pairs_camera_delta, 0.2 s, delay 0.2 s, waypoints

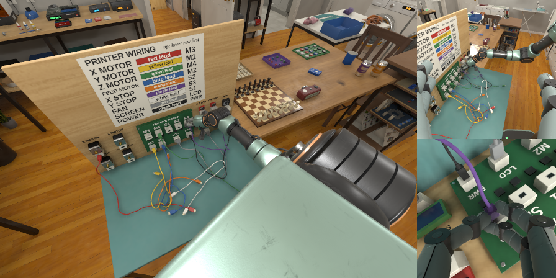R -83 -69 910, -53 7 85, -84 -15 -52, 0, tips 0 -3 141, 12 17 149, -12 2 142. L -352 30 222, 70 -33 63, 68 57 -46, 126, tips 0 75 145, 12 -74 147, -12 -74 147. Base. Camera 847, 0 -62 -78

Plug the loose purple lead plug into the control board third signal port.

R: position x=-2 y=-2 z=+2 rotation rx=+0.1 ry=+0.1 rz=+0.2 grip=+8 thumb thumb_x=+0 thumb_y=-14 thumb_z=-1 index index_x=+0 index_y=+5 index_z=+0 middle middle_x=+0 middle_y=-4 middle_z=-2 | L: position x=+0 y=+1 z=-1 | base forward=-1 left=+0 turn_left=+0.0
